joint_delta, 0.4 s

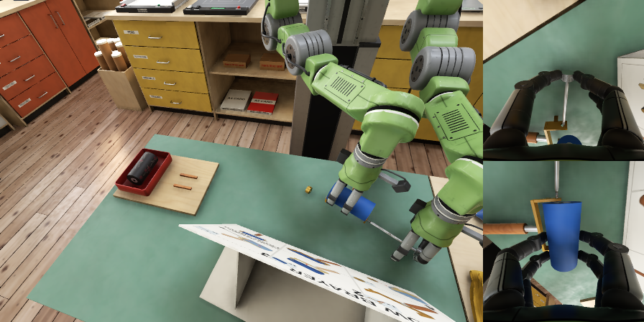R joints -28 3 75 21 44 -129 103, 501 17 82, -4 -7 -100, 88 -48 -1, 43, tips 18 -29 146, 18 29 146, -18 29 146, -18 -29 146. L joints -3 6 65 23 142 115 -67, 577 171 32, 0 0 -100, 85 -53 0, 15, tips 18 21 146, 18 -9 146, -18 -64 146, -18 53 146. Torso joints 683. Base. Camera 884 -123 603, -65 -20 -73, -21 97 -8

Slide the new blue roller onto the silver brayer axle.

R496501494497490507498485t500530488i500459482m500459481r500541481 L501502492499506489505485t500477491i500533480m500500500r500500500 T506 B500500500
